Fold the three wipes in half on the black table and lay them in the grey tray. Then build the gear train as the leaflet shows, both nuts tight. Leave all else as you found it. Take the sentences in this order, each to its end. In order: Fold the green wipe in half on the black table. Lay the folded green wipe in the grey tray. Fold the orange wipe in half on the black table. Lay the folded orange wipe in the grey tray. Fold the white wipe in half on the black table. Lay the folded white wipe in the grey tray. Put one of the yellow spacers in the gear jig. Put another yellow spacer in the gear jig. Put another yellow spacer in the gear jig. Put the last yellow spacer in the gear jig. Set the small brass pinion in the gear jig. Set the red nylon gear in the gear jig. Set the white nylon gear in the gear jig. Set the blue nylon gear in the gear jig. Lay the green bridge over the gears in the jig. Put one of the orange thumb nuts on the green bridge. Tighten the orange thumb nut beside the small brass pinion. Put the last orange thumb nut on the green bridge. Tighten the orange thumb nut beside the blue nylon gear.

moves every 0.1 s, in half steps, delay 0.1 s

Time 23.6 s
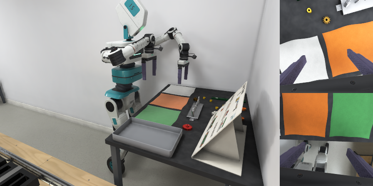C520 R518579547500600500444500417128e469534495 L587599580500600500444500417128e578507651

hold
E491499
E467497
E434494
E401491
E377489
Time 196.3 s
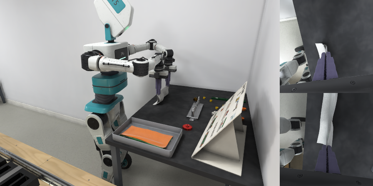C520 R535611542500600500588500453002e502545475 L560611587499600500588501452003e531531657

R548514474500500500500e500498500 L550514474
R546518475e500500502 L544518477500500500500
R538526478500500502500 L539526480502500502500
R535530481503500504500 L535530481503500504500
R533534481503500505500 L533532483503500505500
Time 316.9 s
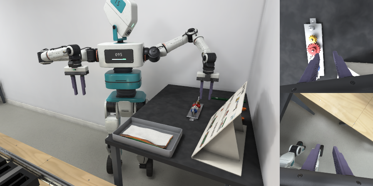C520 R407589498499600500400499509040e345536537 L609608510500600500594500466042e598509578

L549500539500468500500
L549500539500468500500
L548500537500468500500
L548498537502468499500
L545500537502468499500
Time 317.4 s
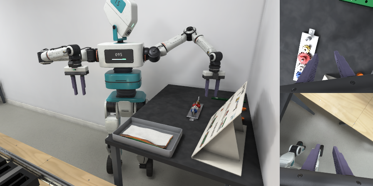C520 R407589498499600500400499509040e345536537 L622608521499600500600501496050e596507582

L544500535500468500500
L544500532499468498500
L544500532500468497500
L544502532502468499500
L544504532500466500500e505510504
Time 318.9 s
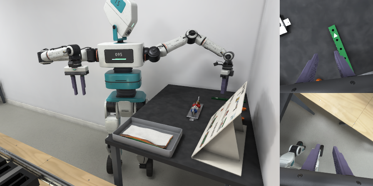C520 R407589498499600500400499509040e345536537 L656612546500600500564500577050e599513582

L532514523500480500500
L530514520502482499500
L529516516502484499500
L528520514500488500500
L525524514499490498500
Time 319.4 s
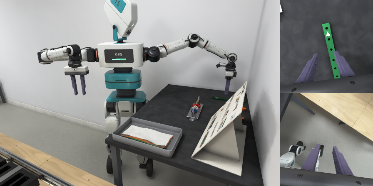C520 R407589498499600500400499509040e345536537 L665616552500600500547500588050e602520578

L524526512500492497500
L515516506
L504506502
L500500500500500500500
hold
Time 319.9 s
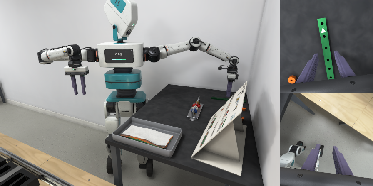C520 R407589498499600500400499509040e345536537 L670621554500600500541500591050e603525575

hold
L500514500500500500494
L500526500
L500530500
L500526500500500500504
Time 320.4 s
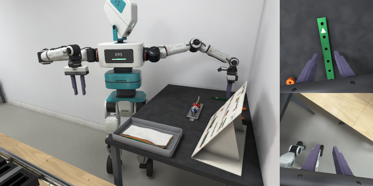C520 R407589498499600500400499509040e345536537 L670625554500600500541500591049e604527574

L499522498
L500520500
L501518502
L500516500
L500510500
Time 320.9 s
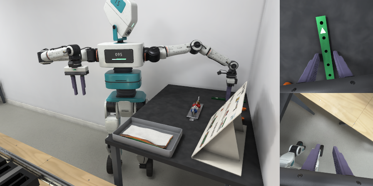C520 R407589498499600500400499509040e345536537 L670631554500600500541500591044e605531572

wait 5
L500500500500500500460
L500500500500500500460
L500500500500500500460
hold
L500500500500500500460
L500500500500500500474
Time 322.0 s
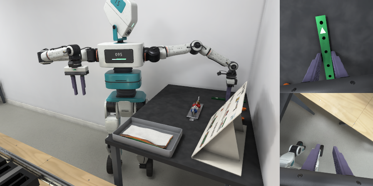C520 R407589498499600500400499509040e345536537 L670632554500600500541500591026e605531572

hold
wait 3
L496472501
L491446502
L481434502500506500500
L471438494500514500500e482448539
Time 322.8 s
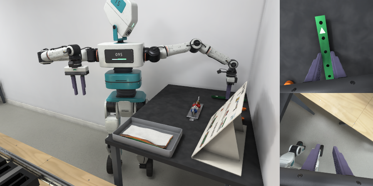C520 R407589498499600500400499509040e345536537 L669626554500600500541500591026e604527575

L460446487500520500500
L454456482498524501500
L452468479500528503500
L452478476500528503500
L452486473500528500500
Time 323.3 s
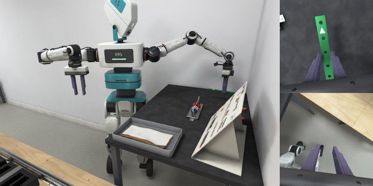C520 R407589498499600500400499509040e345536537 L658613551500600500558500581026e598513583

L451486471500530500500
L450486470498532501500
L449488468498532501500
L448490467501534502500
L448492467501534502500
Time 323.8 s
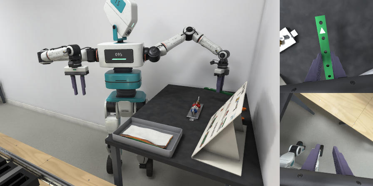C520 R407589498499600500400499509040e345536537 L646609544501600500577500564026e594506586

L449494465498534501500
L450494467498532501500
L452496469500532500500
L450498470500532500500
L451498471500532503500
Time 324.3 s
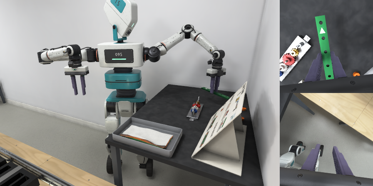C520 R407589498499600500400499509040e345536537 L632608535501600500593499536026e592503587

L452498473500534503500
L454500475500536500500
L452500473500536500500e503506500
L454500475498536501500
L454502475498536501500
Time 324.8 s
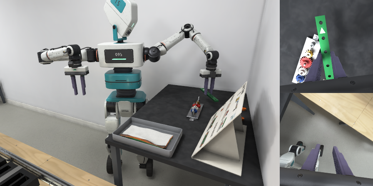C520 R407589498499600500400499509040e345536537 L619608527501600500600499504026e592502586

L455500476498534501500
L456500478501532502500
L459500476501530502500
L462502476500526500500
L464502479500522500500
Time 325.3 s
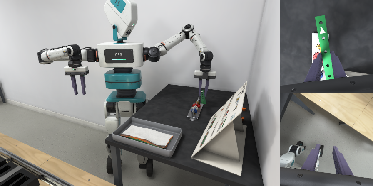C520 R407589498499600500400499509040e345536537 L606608520500600500595500469026e594504584

L468502481500518500500
L471504482498512501500
L474506482498510501500
L477504482500508500500
L481506484
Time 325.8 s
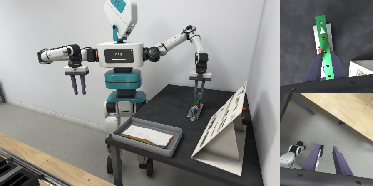C520 R407589498499600500400499509040e345536537 L598609515500600500589500454026e595505581

L488504491500502500500
hold
hold
hold
L500504500
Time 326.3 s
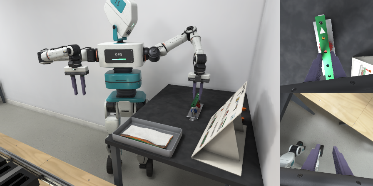C520 R407589498499600500400499509040e345536537 L595610513500600500588500452026e596506579

L500510500
L500512500
L501512502
L501510502
L500508500
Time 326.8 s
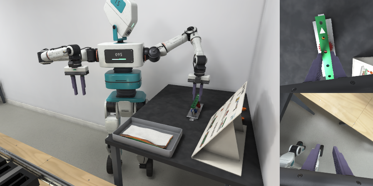C520 R407589498499600500400499509040e345536537 L595613513500600500588500453026e597507578

hold
L500502500
hold
hold
L500506500
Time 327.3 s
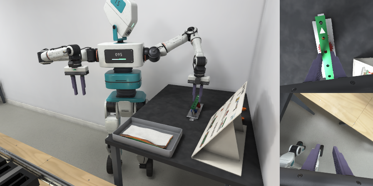C520 R407589498499600500400499509040e345536537 L595614513500600500588500452026e597507577

L500514500
L500514500
L500510500
L500506500
L500504500
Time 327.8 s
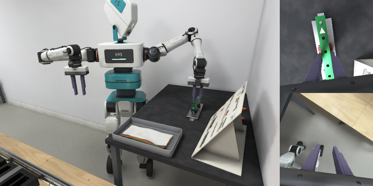C520 R407589498499600500400499509040e345536537 L595617513500600500588500453026e598508576

hold
hold
hold
L500502500
L500504500
L500506500
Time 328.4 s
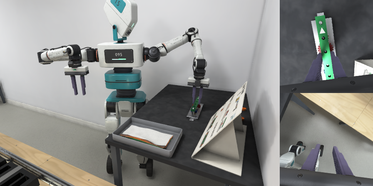C520 R407589498499600500400499509040e345536537 L595618513500600500588500452026e598509575

L500506500
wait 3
L500500500500500500515
L498500501500500500512
hold
hold
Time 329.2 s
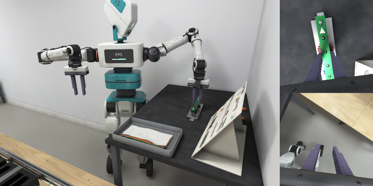C520 R407589498499600500400499509040e345536537 L595619513500600500588500453026e598509575

L500498500
hold
hold
hold
L500482500
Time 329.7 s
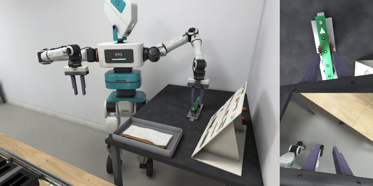C520 R407589498499600500400499509040e345536537 L595619513500600500588500453038e598509575

L504464499500502500500
L524458499499516498500
L545464497498530497500
L556480498499534496500
L553494501499534496508
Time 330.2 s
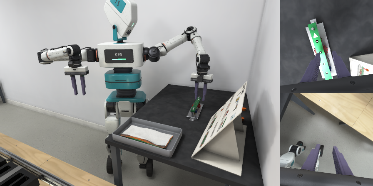C520 R407589498499600500400499509040e345536537 L602610512502600499580498440038e596507579

L550500503499532496500
L550500503498532494500
L548500504500530493500
L548502504500530493500
L548502504500530493500
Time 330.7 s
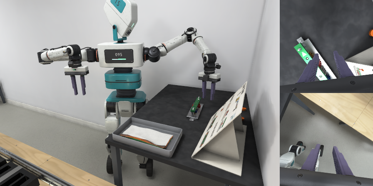C520 R407589498499600500400499509040e345536537 L615610513506600497558494419046e597508581

L546502505500528493500
L546502505500528493500
L548500504500530493500
L551500502501530494500
L553502501502530493500e508520501
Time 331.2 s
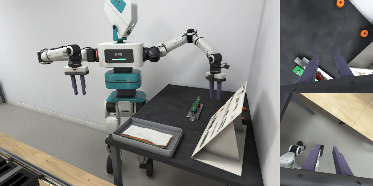C520 R407589498499600500400499509040e345536537 L628610514510599494533491406046e598511582

L554504499501532492500
L559506499500532490500
L563508498503534490500
L566510495504536489500
L566512495504536489500
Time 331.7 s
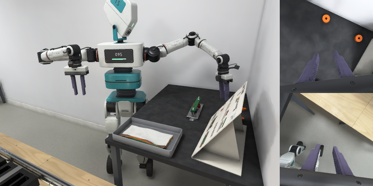C520 R407589498499600500400499509040e345536537 L644612514515599492502492400046e600516580

L566514495503536488500
L565514494503534488500
L562514493504530489500
L555514494504526492500
L549516496504522492500
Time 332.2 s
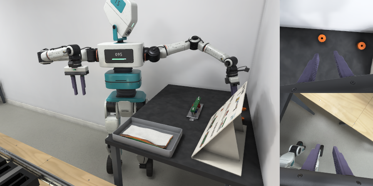C520 R407589498499600500400499509040e345536537 L660616512521597490472496404046e603523574

L542514496502516493500
L536514495501512494500
L533514498501508494500
L526514498500506497500
L515508496
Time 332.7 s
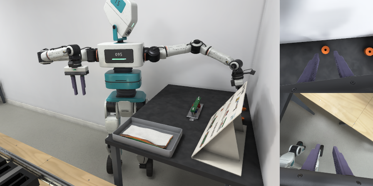C520 R407589498499600500400499509040e345536537 L672620511525596488458500409046e605529568

hold
L500500500
hold
L500502500
L503514498500498500500
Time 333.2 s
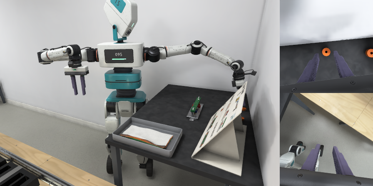C520 R407589498499600500400499509040e345536537 L674621511525596488457500410046e605531567

L508528497500494500500
L508530497500494500500
L506526495499496498500
L506522498499496498500
L506520498
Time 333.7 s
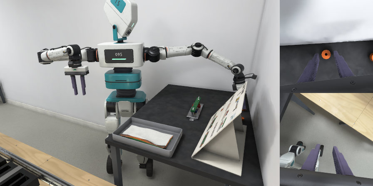C520 R407589498499600500400499509040e345536537 L675627510525596489460500408046e605534563

L506518498
L503514498
L502508499
hold
hold
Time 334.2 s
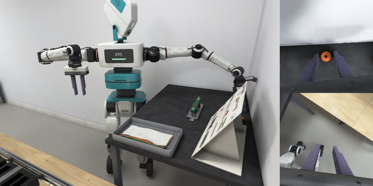C520 R407589498499600500400499509040e345536537 L676631509525596489461500408046e605537560

L500500500500500500460
L500500500500500500460
L500500500500500500460
L500500500500500500460
L500500500500500500490
L500500500500500500490
L500498500500500500490
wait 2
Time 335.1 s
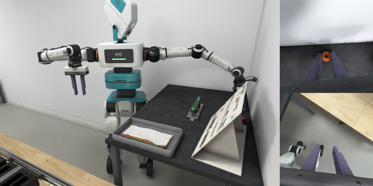C520 R407589498499600500400499509040e345536537 L676631509525596489461500408029e605537560

hold
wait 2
L491474504506500498500
L482450509510498497500
L476446511509494498500
L470458510507488500500
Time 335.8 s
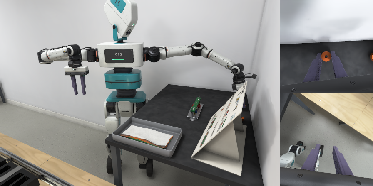C520 R407589498499600500400499509040e345536537 L674624511527596494463505407029e605533563

L466466511504478499500e498480524
L462470513503472500500
L459474516498466501500
L459478516498462501500
L460482513496462501500
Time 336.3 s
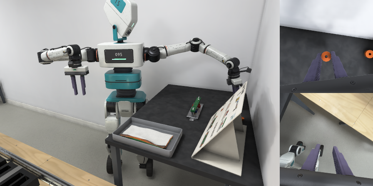C520 R407589498499600500400499509040e345536537 L664615514528596502487506401029e604526570

L462486513496464501500
L467488512497466502500
L470490510498468504500
L472492509497468502500
L473492510497468502500
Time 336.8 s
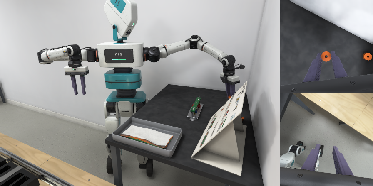C520 R407589498499600500400499509040e345536537 L654611517525596508519503402029e603521573

L473492510498468504500
L473492508498468504500
L473494508498466504500
L474494509500466503500e500502503
L477492510501466504500
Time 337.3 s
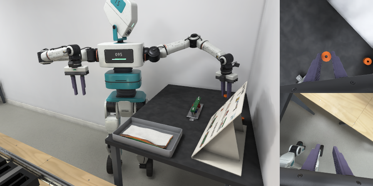C520 R407589498499600500400499509040e345536537 L647609520519597513549502413029e602519575

L476492508501466504500
L476494508500466503500
L476496508501466502500
L476496508502466503500
L478496507502466503500
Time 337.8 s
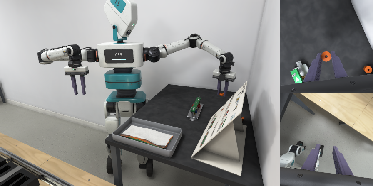C520 R407589498499600500400499509040e345536537 L640608522511598519574504433029e602519575

L479496508503466500500
L478496507503466500500
L478496507503466500500
L478498507503464500500
L479498508504466499500
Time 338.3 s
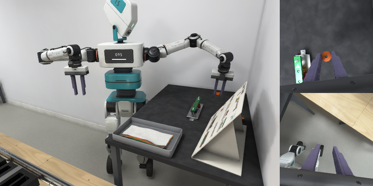C520 R407589498499600500400499509040e345536537 L635607524504597523590506458029e602519573

L479498508503466498500e501502502
L478498507503466498500
L478498507503466498500
L479500508503466498500
L479500508502466496500
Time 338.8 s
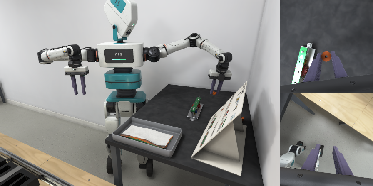C520 R407589498499600500400499509040e345536537 L628606526497596527600505493029e602518574

L479500508502464496500
L479498506500464497500
L479500506499464498500
L480500507500462500500
L482500509498462501500
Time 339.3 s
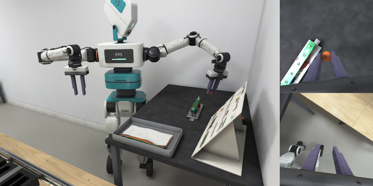C520 R407589498499600500400499509040e345536537 L623606528491596526596502527029e601516576

L480500507498462501500
L480498507498464501500e494494519
L479498508498464501500e494494519
L480500507498464501500e493492520
L478500507498466501500
